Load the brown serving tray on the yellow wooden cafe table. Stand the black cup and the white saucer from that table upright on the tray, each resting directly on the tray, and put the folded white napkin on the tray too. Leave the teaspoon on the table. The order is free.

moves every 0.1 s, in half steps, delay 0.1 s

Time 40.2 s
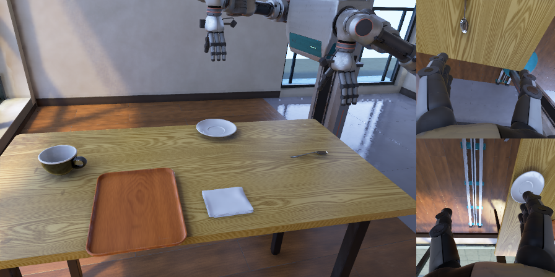C528 R507567571500600500533500406126t500425645i523574647m500574647r477574647e535525647 L614584504500600500467500594126t500576645i523426647m500426647r477426647e689558491

hold
B501500501
B503500504
B506499508
B510498511
B513498515
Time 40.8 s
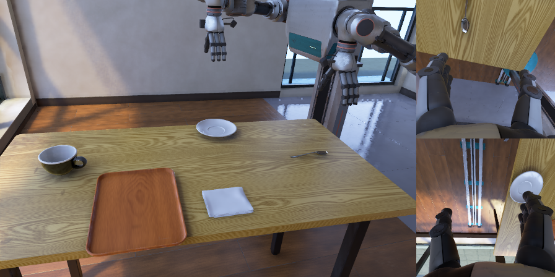C528 R506567568500600500534500406126t500425645i523574647m500574647r477574647e533525645 L614584504500600500466500594126t500576645i523426647m500426647r477426647e689558491

B516498519
B520497523
B523495526
B526494530
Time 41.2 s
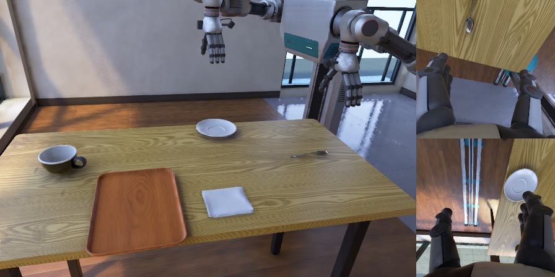C528 R504567559500600500539500408126t500425645i523574647m500574647r477574647e527525637 L615584500500600500461500592126t500576645i523426647m500426647r477426647e691558492

B530494533
B533492536
B536490539
B540488542
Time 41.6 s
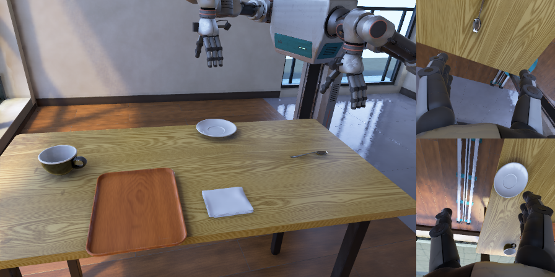C528 R500567543500600500548500412126t500425645i523574647m500574647r477574647e514525623 L616584496500600500452500588126t500576645i523426647m500426647r477426647e692558495

B543485545
B546482548
B548480550
B550477552
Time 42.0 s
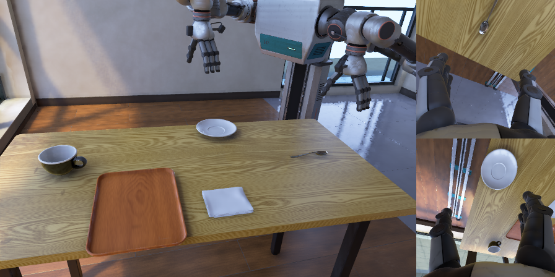C528 R494567522500600500560500420126t500425645i523574647m500574647r477574647e498525603 L616584491500600500440500580126t500576645i523426647m500426647r477426647e692558501

B552473555
B554469557
B555465558
B555462559
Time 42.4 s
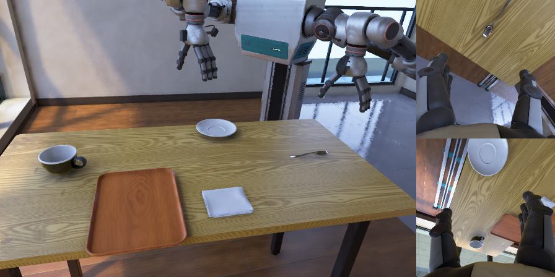C528 R490567499500600500572500431126t500425645i523574647m500574647r477574647e480525580 L615584489500600500428500569126t500576645i523426647m500426647r477426647e688558512

B555458560
B555454561
B554451562
B551447563
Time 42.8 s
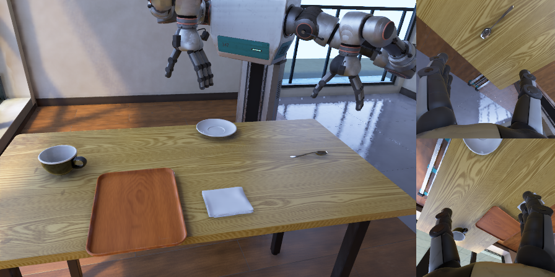C528 R485567478500600500584500446126t500425645i523574647m500574647r477574647e460525555 L610584491500600500416500554126t500576645i523426647m500426647r477426647e678558526

B549444563
B547443563
B544441563
B540439563
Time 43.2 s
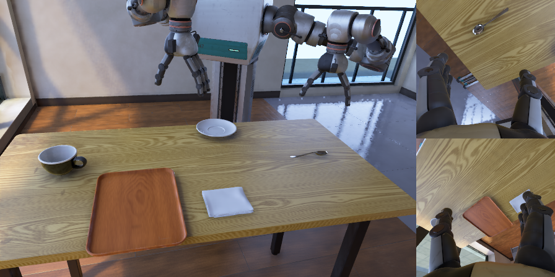C528 R482567460500600500593500463126t500425645i523574647m500574647r477574647e443525532 L602584498500600500407500537126t500576645i523426647m500426647r477426647e662558546

B536438562
B533438561
B529439560
B525440558
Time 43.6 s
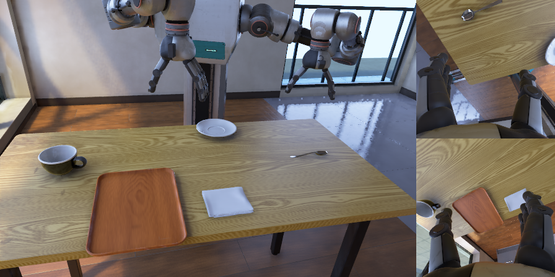C528 R481567449500600500598500481126t500425645i523574647m500574647r477574647e429525512 L592584509500600500402500519126t500576645i523426647m500426647r477426647e641558567

B521441557
B517443555
B514445553
B512448551
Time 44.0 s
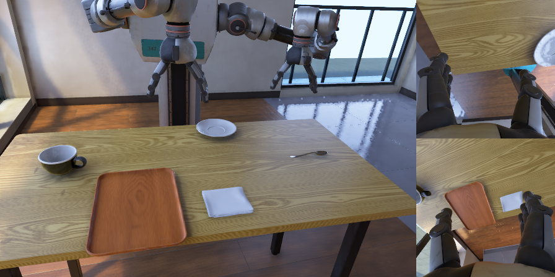C528 R482567444500600500600500499126t500425645i523574647m500574647r477574647e420525497 L581584523500600500400500501126t500576645i523426647m500426647r477426647e619558589

B509451549
B506454547
B504458544
B502462541
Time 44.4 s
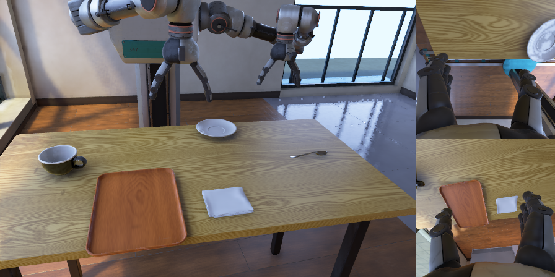C528 R484567444500600500599500514126t500425645i523574647m500574647r477574647e415525487 L570584537500600500401500486126t500576645i523426647m500426647r477426647e597558608

B501465537
B500468534
B499472531
B499476528
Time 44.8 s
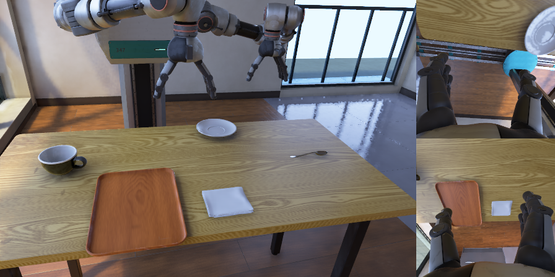C528 R487567447500600500597500526126t500425645i523574647m500574647r477574647e413525481 L561584549500600500403500474126t500576645i523426647m500426647r477426647e580558623

B498479524
B498483521
B499486517
B498489513
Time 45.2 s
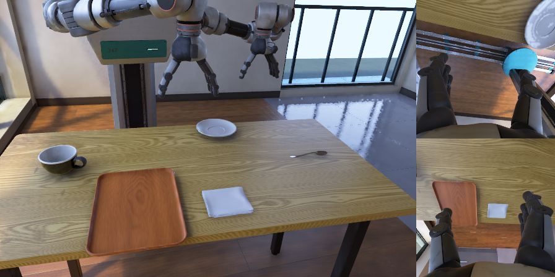C528 R489567451500600500594500533126t500425645i523574647m500574647r477574647e412525479 L554584558500600500406500467126t500576645i523426647m500426647r477426647e568558633

B498492510
B500495506
hold
hold
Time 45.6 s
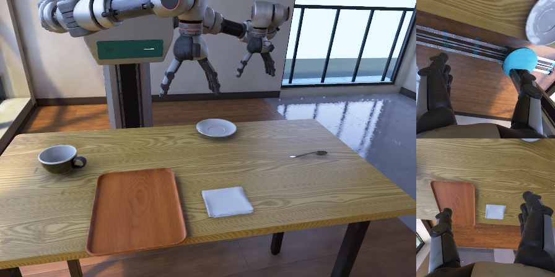C528 R489567452500600500593500536126t500425645i523574647m500574647r477574647e412525478 L552584562500600500407500464126t500576645i523426647m500426647r477426647e563558637

hold
hold
hold
hold
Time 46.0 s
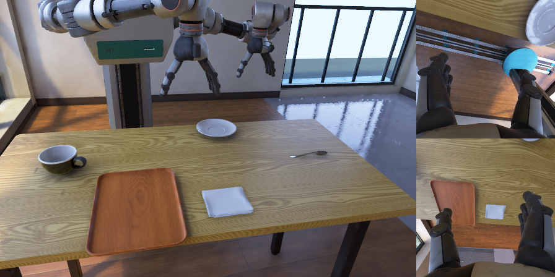C528 R489567452500600500593500536126t500425645i523574647m500574647r477574647e412525478 L552584562500600500407500464126t500576645i523426647m500426647r477426647e563558637

R500502502 L500502498t500499500i500501500m500501500r500501500
R503512512503496497500t500506500i500494500m500494500r500494500 L494510493498496502500t500494500i500506500m500506500r500506500e501492504
R504526526505492493500t500511500i500489500m500489500r500489500 L485518487495490505500t500488500i500512500m500512500r500512500e500484508
R505546542508490488500t500511500i500489500m500489500r500489500 L477530478493486508500t500488500i500512500m500512500r500512500e501480512
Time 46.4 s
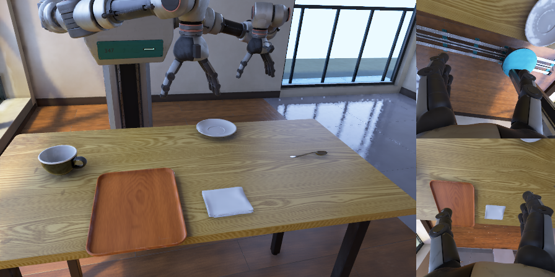C528 R490568453501600501593499537126t500426645i523572647m500572647r477572647e412526477 L551585561499600500407499463126t500574645i523428647m500428647r477428647e563557637

R508560556511486483500t500509499i500490499m500490499r500490499 L471538471490482512500t500490500i500511500m500511500r500511500e500486508
R510566563513484483500t500507499i500489499m500489499r500489499 L469544468488478513500t500493500i500511500m500511500r500511500
R510568565515484483500t500506500i500489500m500489500r500489500 L466546466488476513500t500495500i500511500m500511500r500511500
R510570567514482481500t500506500i500488500m500488500r500488500 L466546466488476513500t500494500i500511500m500511500r500511500
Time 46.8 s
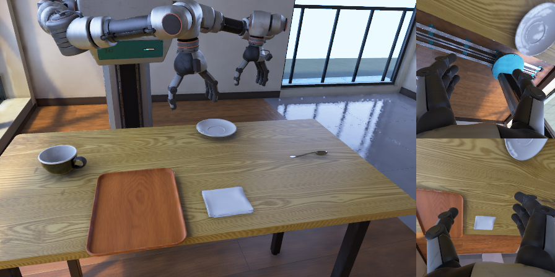C528 R492580465511599508588486546102t500438645i523558647m500558647r477558647e405538473 L545593555492599493414490451101t500561646i523443647m500443647r477443647e563554639

R509570568514482481500t500507500i500487500m500487500r500487500 L464546467488478513500t500493500i500511500m500511500r500511500
R508570566514482481500t500508500i500488500m500488500r500488500 L464546467488478513500t500492499i500511500m500511500r500511500e496522499
R510572567515482483500t500509500i500488500m500488500r500488500 L466548464487476515500t500491499i500512500m500512500r500512500
R510572567515482483500t500510499i500488500m500488500r500488500 L466548464487476515500t500490500i500512500m500512500r500512500
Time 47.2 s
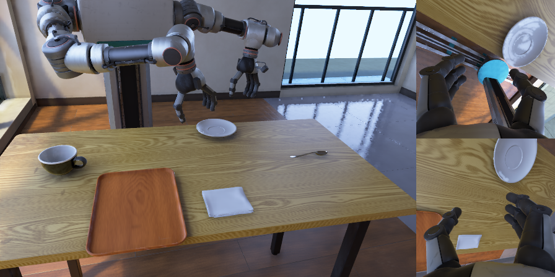C528 R494596480523595520578469555081t500445645i523543646m500543646r477543646e399554472 L537603548485598484425478438081t500555646i523456647m500456647r477456647e563556638

R510570567512482481500t500510500i500488500m500488500r500488500 L466548466488478513500t500490500i500512500m500512500r500512500
R510566563512484481500t500511500i500488500m500488500r500488500 L467544468488478513500t500490500i500512500m500512500r500512500
R508560556513486483500t500511500i500488500m500488500r500488500 L469540470488480511500t500490500i500513500m500513500r500513500
R505546544510490488500t500511500i500495500m500495500r500495500 L476530476491484508500t500489500i500506500m500506500r500506500
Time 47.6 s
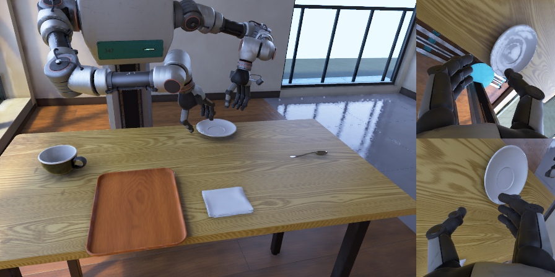C528 R497611495532589532565454561057t500455645i523530647m500530647r477530647e396570475 L530614540479594473440466428057t500544645i523470647m500470647r477470647e563559636

R504530530507492492500t500512500i500495500m500495500r500495500 L484520483493490508500t500488500i500506500m500506500r500506500
R503516514t500512500i500496500m500496500r500496500 L492510491t500488500
Rt500512500 L497504497498498500500t500487500i500503500m500503500r500503500
Rt500503499i500498500m500498500r500498500 Lt500497499i500503499m500503499r500503499
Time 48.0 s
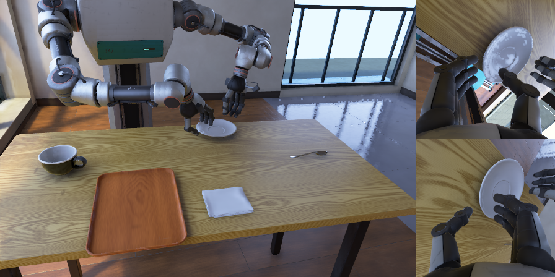C528 R498618502536585539558447562037t500468645i523522647m500522647r477522647e395577478 L526618536476591467447459425037t500532645i523478647m500478647r477478647e562564636

Rt500511496i500494498m500494498r500494498 Lt500489497i500507498m500507498r500507498
Rt500505500i500499500m500499500r500499500 Lt500495500i500501500m500501500r500501500
Rt500506499i500498499m500498499r500498499 Lt500493498i500502499m500502499r500502499
Rt500511497i500495499m500495499r500495499 Lt500488497i500504499m500504499r500504499
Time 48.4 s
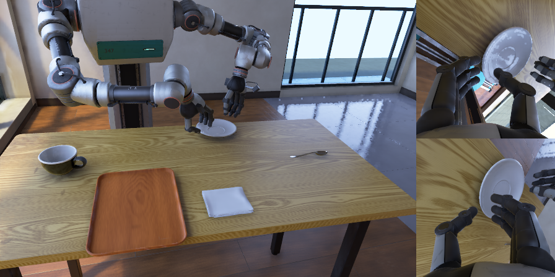C528 R498618502536585539558447562023t500477643i523517646m500517646r477517646e395577478 L526619536477591467448459425022t500523644i523483646m500483646r477483646e562564635

Rt500499501i500502501m500502501r500502501 Lt500500501i500498501m500498501r500498501
R500502500t500499501i500503501m500503501r500503501 L500502500i500497501m500497501r500497501
R500512502t500496502 L498514500
R501522504 L498526498t500503501
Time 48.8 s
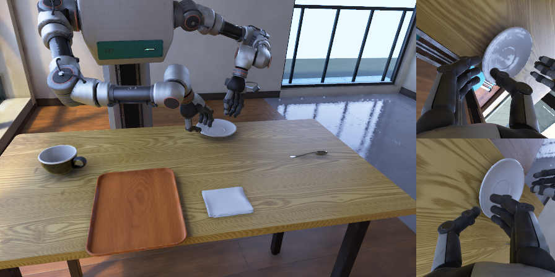C528 R498618502536585539558447562020t500480644i523518646m500518646r477518646e395577479 L526619536477591467448459425019t500519644i523482646m500482646r477482646e562564636

R501526504 L497530497
R501526506 L495528495
R506522511 L489520488
R511516514 L486512481
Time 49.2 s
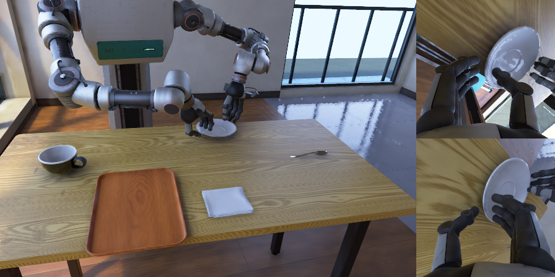C528 R498624503536585539558447562023t500479645i523520647m500520647r477520647e395580480 L525625535477591467448459425023t500521645i523480647m500480647r477480647e561568635

R516508517 L485504479
R516504517 L485500479
R508500510 L491500488
R503500503
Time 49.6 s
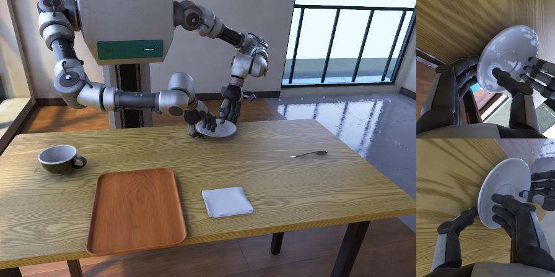C528 R501626506536585539558447562023t500479645i523520647m500520647r477520647e398580482 L522626531477591467447459425024t500521645i523480647m500479647r477480647e560574630

R500500502500500498500
Rt500499500i500497500m500497500r500497500 Lt500497500m500501500r500503500
Ri500495500m500495500r500495500 Lt500495500r500505500
Lt500495500
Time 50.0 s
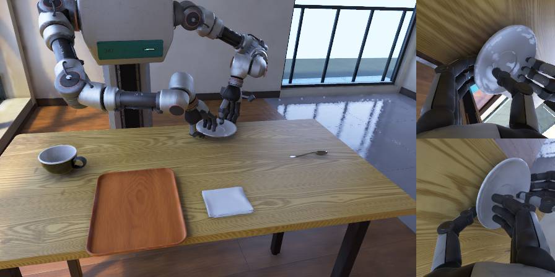C528 R502626507536585539558447562024t500478645i523519647m500519647r477519647e398580482 L521626531477591467448459425025t500521645i523479647m500479647r477481647e560575629

Ri500495500m500495500r500495500 Lt500495500r500500499
Ri500495500m500495500r500495500 Lt500495500r500499500
Ri500495500m500495500r500495500 Lt500495500
Ri500495500m500495500r500495500 Lt500495500
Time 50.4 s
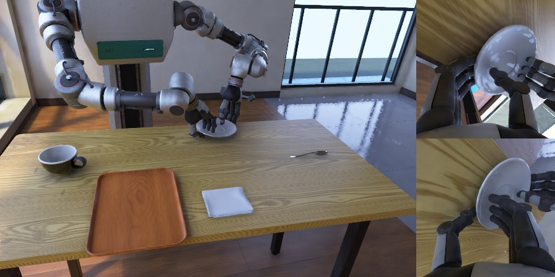C528 R502626507536585539558447562018t500478644i523514647m500514647r477514647e398581482 L521626531477591467448459425019t500515645i523479647m500479647r477482647e560575629

Ri500495500m500495500r500495500 Lt500495500
Ri500495500m500495500r500495500 Lt500495500
Ri500495500m500495500r500495500 Lt500495500
Rt500502499i500499499m500499499r500499499 Lt500499499m500502499r500502499
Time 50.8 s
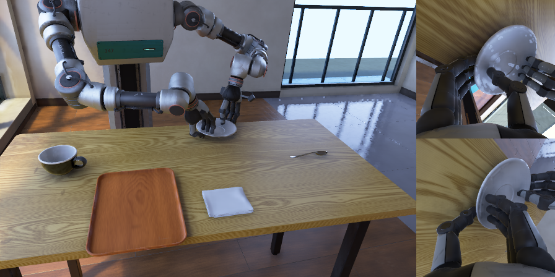C528 R502626507536585539558447562013t500478644i523508647m500508647r477508647e398581482 L521626531477591467448459425014t500510645i523479647m500479647r477481647e560575629

Rt500506499i500499499m500499499r500499499 Lt500497498i500503499m500504499r500504499
Rt500510497i500498498m500498498r500498498 Lt500494496i500505498m500506498r500506498
Lt500492496i500506498m500507498r500506498
Rt500509498i500496499m500496499r500496499
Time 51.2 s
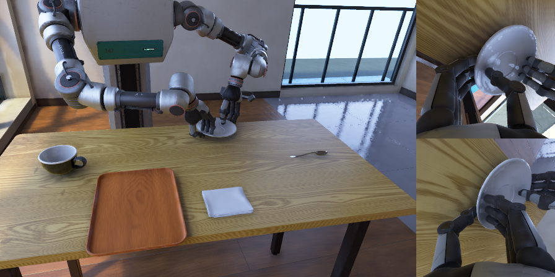C528 R502626507536585539558447562008t500480644i523506646m500505646r477505646e398581482 L521626531477591467448459425008t500506643i523481646m500480647r477483646e560575629

Ri500495498 Lr500504499
Rt500507498 Li500504500m500505499r500505499
Rt500508497i500494498r500496498
Rt500509497m500498499 Li500504499
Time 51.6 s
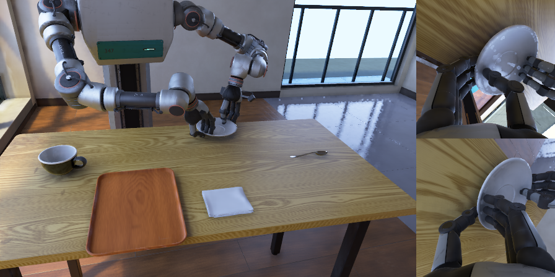C528 R502626507536585539558447562003t500481644i523505646m500502645r477504646e398581482 L521626531477591467448459425002t500502642i523483646m500482646r477485646e560575629

Lt500497499
Rr500497499
R500498502m500499500 L500496498m500505498
R500486502 L500484498i500504499r500505498
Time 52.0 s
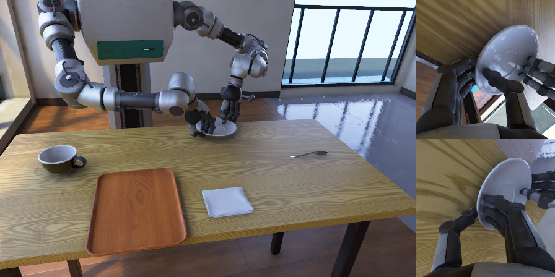C528 R502626507536585539558447562003t500481644i523505646m500502645r477504645e398581482 L521626531477591467448459425002t500502642i523484646m500483646r477485646e560575629

R500470500 L500470498m500506498
R497450495500502500500 L496450493500502500500
R488438484500504500500 L489438480500504500500
R471446459500508500500 L475448452500508500500
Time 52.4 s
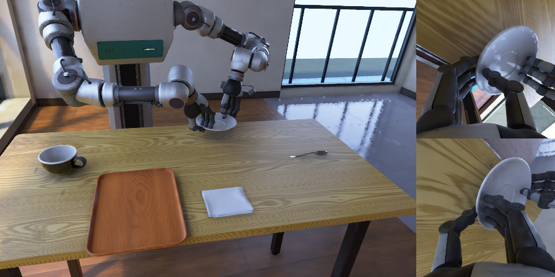C528 R501618506537584539558446561003t500481645i523504646m500501645r477504645e397578480 L521618530476591467447459426001t500502642i523484646m500483646r477485646e561572628

R455466434500510502500 L463466424500510500500
R448484419500510502500 L455482407502510500500
R445496416500510500500 L451492404502510500500
R443498416498510500500 L449496405500510500500
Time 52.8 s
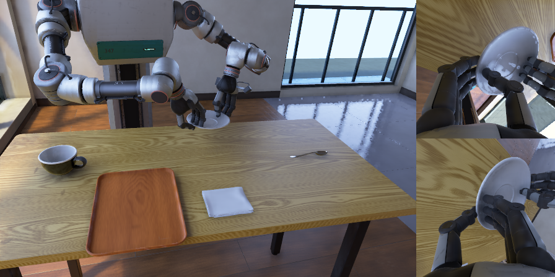C528 R491612491539585536563447556003t500481645i523504646m500501645r477503645e388574474 L513612513474591469442459429001t500502642i523484646m500483646r477485646e560583608

R443498416498508500500 L449498407500510498500
R445500416500510500500 L451498406500510498500
R445500416500510500500 L451498404498510500500e454520393
R445500416498510500500 L451498404498510500500e451514398
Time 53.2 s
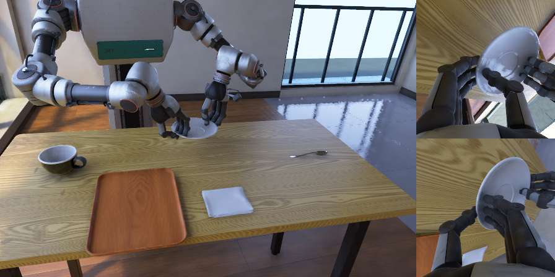C528 R479611473542584533567446552003t500481645i523504646m500501645r477503645e375573470 L502612493472591471437460434001t500502642i523484646m500483646r477485646e552591582

R445500418498510500500 L451498406500510500500
R445500418500510502500 L449498407500510498500
R445500416500510502500 L449498407498510498500
R445500416498510500500 L451498406498510500500
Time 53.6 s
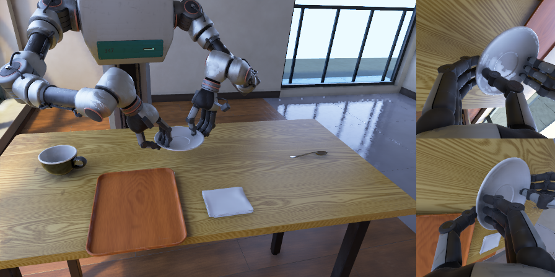C528 R466611454544585530571447546003t500481645i523504646m500501645r477503645e365571468 L491612473470592474431460439001t500502641i523484646m500483646r477485646e542592560

R445500418498510500500 L451498406498510500500
R445500418498510500500 L451498406498510498500
R445500418498512500500 L449498407498508498500e436472420
R445500418498512500500 L449498407498508500500e432466423
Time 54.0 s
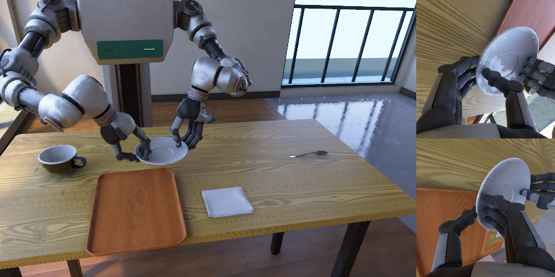C528 R454611436547584526574447541003t500481645i523504646m500501645r477503645e358569467 L480612452467591476427459445001t500502641i523484646m500483646r477485646e530587541

R447500417498510500500 L451498408498510500500e431458425
R453504424498508500500t500510496i500497499r500499500 L455502414498508498500
R457512436498508502500 L462510426498506498500
R473520459498508502500 L475520452498506498500t500499500i500505498r500506498
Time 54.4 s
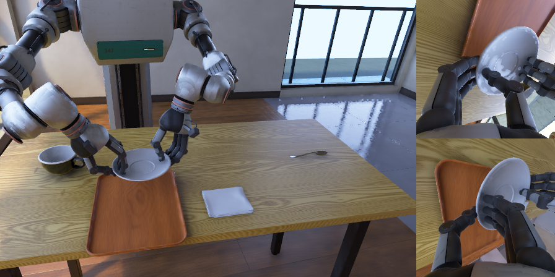C528 R442612419549584523577446535003t500481645i523504646m500501645r477503645e356566466 L470613433466591479423460450001t500502642i523484646m500483646r477485646e515578525

R490526482 L489524478
R499518496 L498514492
L500506498500500500500
R500500502
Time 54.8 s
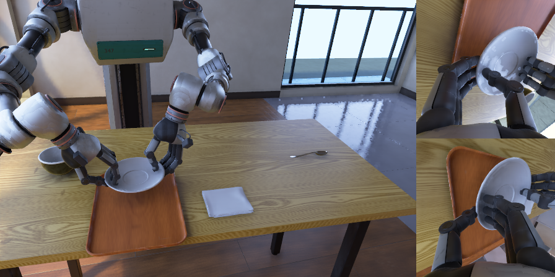C528 R440616415549585521578447533003t500481645i523504646m500501645r477503645e357566466 L468617429465591479422459453001t500502642i523485646m500483646r477486646e509575521

hold
R500502502 L498500500
R502514502 L500512500
R502526500 L500524498
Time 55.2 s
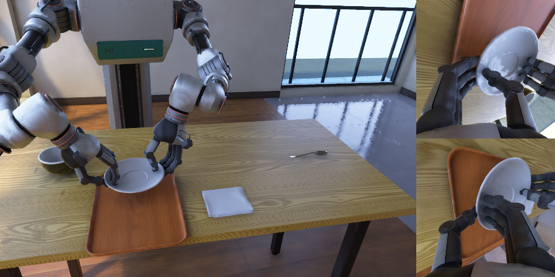C528 R439617415549585521578447533003t500481645i523504646m500501645r477503645e357566466 L468617429465591479422459453001t500502642i523485646m500483646r477485646e508575521

R502530500 L500528498
R502528500 L500528500
R502524502 L500522500
R502518502 L500516500
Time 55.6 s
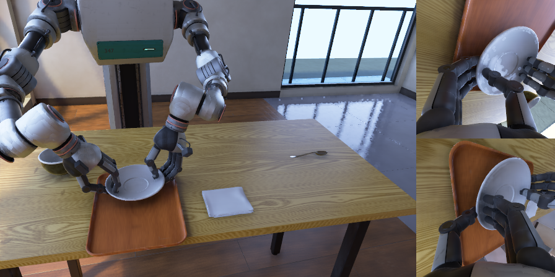C528 R440623414549585521578447533003t500481645i523504646m500501645r477503645e359569466 L468624428465591479422459453001t500502642i523485646m500483646r477485646e507577521

hold
L500502500
R502500502
hold
Rt500508497i500497499 Lt500499500i500503499m500504499r500504499
Rt500503499i500499500r500499500 Li500501500m500501500r500501500
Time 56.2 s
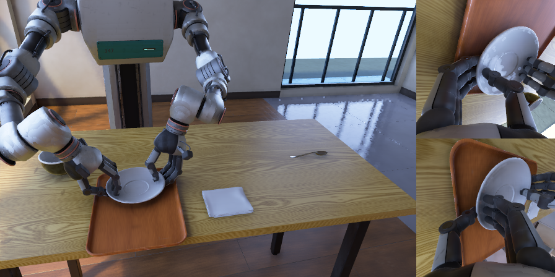C528 R440625415549585521578447533003t500481645i523504646m500501645r477503645e359570467 L468625428465591479422459453002t500502642i523484646m500483646r477485646e507577522

Rt500499500i500501500m500501500r500501500 Lt500501500i500499500m500499500r500499500
Rt500499500i500502500m500502500r500502500 Lt500502500i500499500m500499500r500499500
Rt500498500i500503500m500503500r500503500 Lt500503500i500498499m500498499r500498499
Rt500498500i500503500m500503500r500503500 Lt500504500i500498499m500498499r500498499
Rt500494500i500508501m500508501r500508501 Lt500509501i500494500m500494500r500494500
Rt500492500i500513501m500515502r500513501 Lt500515502i500492500m500492500r500494500
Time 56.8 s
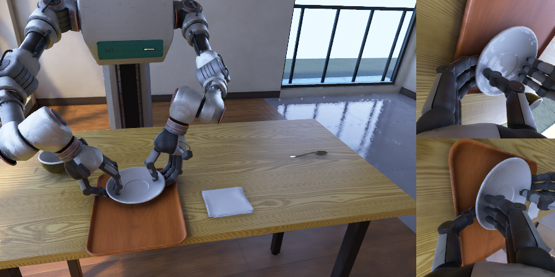C528 R440625415549585521578447533008t500478645i523507646m500504645r477506645e359569467 L468625428465591479422459453006t500504642i523482646m500480646r477483646e507577522

Rt500492500r500512501 Lt500514503i500492501m500492501
Rt500492500m500510501 Lt500511502m500496500r500497500
R498502498t500493500m500505500r500504500 Li500500501m500501500
R491500496t500493501r500502500 L507496505
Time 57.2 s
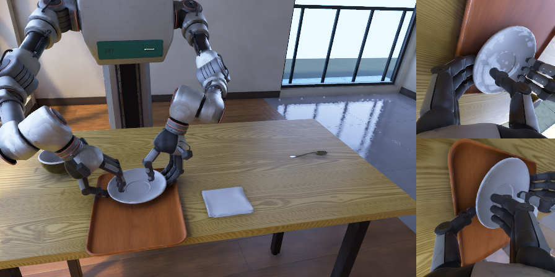C528 R440624415549585521578447533026t500474644i523518647m500517647r477518646e359569467 L468625428465591479422459453027t500518644i523474646m500473647r477476646e507577522

R484496493 L514492509i500502500m500503500
R482488494t500494501 L519488510t500501500i500502499m500503500
R484476493t500496501 L519480510t500501500i500503499m500504500r500501500
R489456494t500500501 L517458511i500504500m500504500r500503500
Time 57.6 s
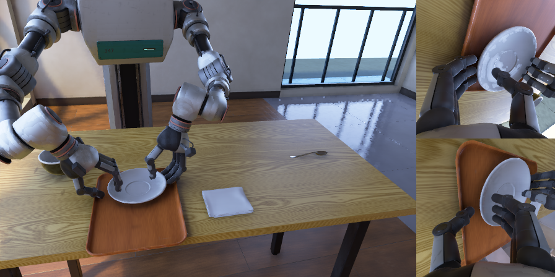C528 R437623414548585521578447533033t500469645i523520647m500520646r477520646e358569466 L470624430465591479422460453028t500521645i523476647m500475646r477476646e510578523

R493436497t500504500 L510434508m500504500r500504500
R498424498t500507500 L505422503e509476492
R498424500t500507500 L502422502
R500440500t500507500 L498438500i500501500
